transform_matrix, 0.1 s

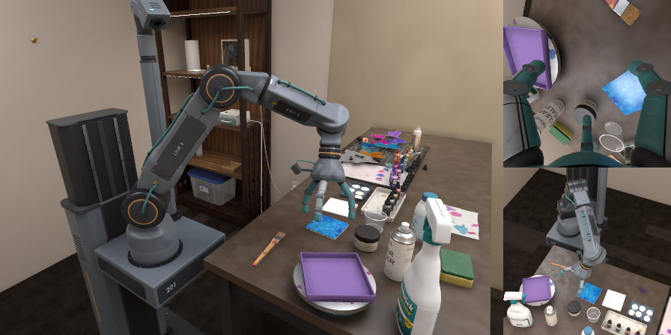R 499 245 97, 14 -36 -92, -13 92 -38, 132, tips 0 -74 147, 64 37 147, -64 37 147. Camera 770 -468 545, -54 75 -39, 82 58 -2
matrix: -0.983 -0.125 0.138 0.499 -0.168 0.917 -0.361 0.245 -0.081 -0.377 -0.922 0.097; gripper: 0.132; thumb: 0.000 -0.074 0.147; index: 0.064 0.037 0.147; middle: -0.064 0.037 0.147

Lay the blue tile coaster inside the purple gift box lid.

matrix: -0.997 -0.038 0.069 0.486 -0.052 0.976 -0.213 0.269 -0.059 -0.216 -0.975 0.091; index: 0.064 0.038 0.147
